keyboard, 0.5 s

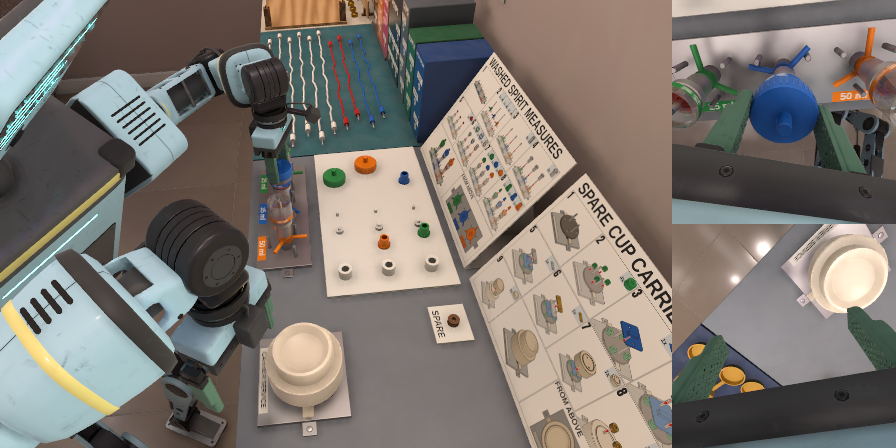R -138 518 279, 0 100 0, 41 0 91, 110. L -149 622 782, 0 100 0, -23 0 -97, 56. Base. Camera 755, -3 71 70, 100 4 0

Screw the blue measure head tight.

L> e23 z11
